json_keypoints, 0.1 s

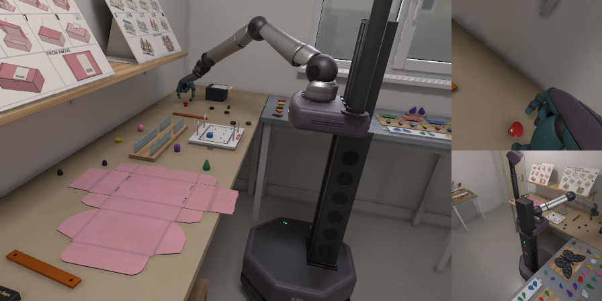R 703 -336 831, 0 0 -100, 100 -1 0, 35, tips 15 12 124, 16 80 125, 7 44 74, -10 40 66, -22 39 59. Base. Camera 173 1243 1294, 16 -89 -42, -97 -21 7
{"arm": {"points": [703.5, -336.0, 950.9, 675.7, -335.9, 831.0, 730.5, -336.4, 830.8], "thumb": [15.4, 12.3, 124.3], "index": [15.5, 80.5, 125.1], "middle": [6.6, 43.6, 73.7], "ring": [-10.0, 40.4, 65.6], "little": [-21.7, 39.0, 59.3]}, "base": [0.0, 0.0, 0.000]}

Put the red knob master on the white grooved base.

{"arm": {"points": [703.8, -335.9, 941.8, 679.7, -335.8, 821.9, 727.1, -336.2, 821.8], "thumb": [15.4, 17.3, 124.3], "index": [15.5, 75.5, 125.1], "middle": [6.6, 43.8, 73.3], "ring": [-10.1, 40.4, 65.4], "little": [-21.1, 39.3, 59.1]}, "base": [0.0, 0.1, 0.000]}
